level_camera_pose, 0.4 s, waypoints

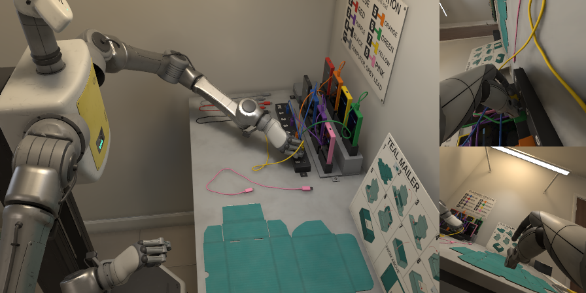R -175 926 663, 81 44 38, 47 -88 2, 9, tips 17 33 122, 18 68 124, 7 47 81, -11 44 71. L 245 980 1115, 85 51 12, -17 5 98, 1, tips 18 -40 123, 19 -65 124, 7 -49 68, -11 -47 60. Base. Camera 1025, -3 65 76, 100 4 0
R456732416581544538547412502009t500500500i500500500m500500500r500500500 L561745529585551512483505598001t500500500i500500500m500500500r500500500 B500500500

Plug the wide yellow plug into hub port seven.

L561749529585551512483506598000t505465479i508535474m499500499
